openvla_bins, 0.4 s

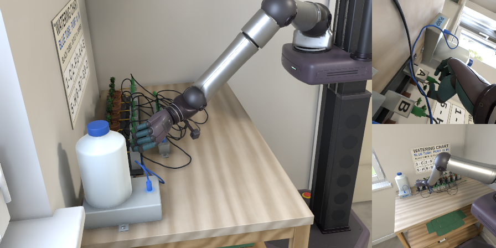R -160 56 1130, -93 32 18, -1 48 -88, 12, tips 18 27 108, 17 66 108, 6 43 73, -10 40 65, -21 39 59. Base. Camera 1493, -5 -90 -44

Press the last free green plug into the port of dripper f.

148 121 124 128 128 128 32 128 130 126 128 127 128 128 128 128 128 128 129 128 128 129 128 128 128
